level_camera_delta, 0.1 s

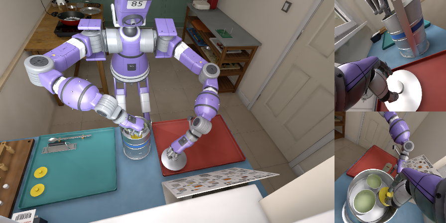R -79 685 482, 0 100 0, 100 0 2, 7, tips 15 32 124, 16 62 125, 7 45 63, -10 43 56. L 127 807 458, 0 100 0, 86 0 51, 52, tips 15 -14 124, 24 -81 125, 6 -80 125, -10 -40 67. Base. Camera 879, 7 73 68, 99 -10 0

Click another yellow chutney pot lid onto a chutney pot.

R500498500500500500503t501497500i500502500m500501503r500498504 L500501500500500500501t500500500i501501500m500500500r500500500 B500500500
